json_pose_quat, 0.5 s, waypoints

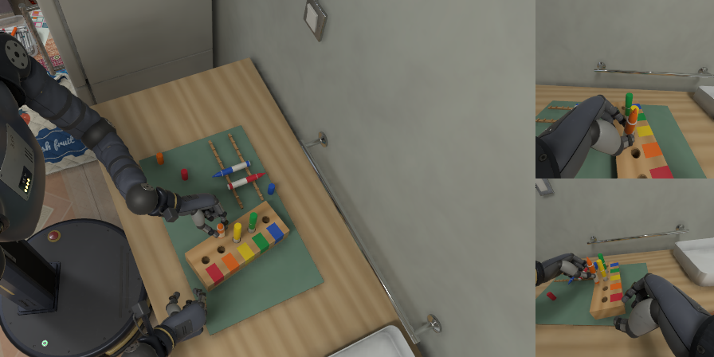R 434 -236 159, -7 70 -71, 100 10 0, 16, tips 15 25 125, 15 69 126, 6 43 74, -10 40 66, -22 39 59. L 524 -73 144, 45 -47 -76, -79 -60 -10, 5, tips 15 -32 125, 16 -59 126, 7 -45 63, -10 -42 56, -22 -41 51. Base. Camera 491 -528 1302, 13 45 -88, 99 -12 9
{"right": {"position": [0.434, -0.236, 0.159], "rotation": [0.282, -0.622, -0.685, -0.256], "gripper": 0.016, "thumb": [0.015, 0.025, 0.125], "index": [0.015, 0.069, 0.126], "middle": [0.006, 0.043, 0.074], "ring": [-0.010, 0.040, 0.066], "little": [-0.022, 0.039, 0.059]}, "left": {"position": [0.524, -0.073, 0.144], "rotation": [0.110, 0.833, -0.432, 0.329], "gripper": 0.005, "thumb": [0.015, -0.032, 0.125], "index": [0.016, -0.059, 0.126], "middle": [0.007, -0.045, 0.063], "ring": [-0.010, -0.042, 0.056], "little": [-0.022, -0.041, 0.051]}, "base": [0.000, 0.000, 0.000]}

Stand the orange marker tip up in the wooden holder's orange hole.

{"right": {"gripper": 0.017, "index": [0.015, 0.068, 0.125], "middle": [0.006, 0.044, 0.074], "little": [-0.021, 0.039, 0.059]}, "left": {"position": [0.522, -0.098, 0.135], "rotation": [0.150, 0.850, -0.358, 0.355], "gripper": 0.000, "thumb": [0.017, -0.046, 0.120], "index": [0.018, -0.044, 0.121], "ring": [-0.010, -0.043, 0.056], "little": [-0.021, -0.041, 0.051]}}
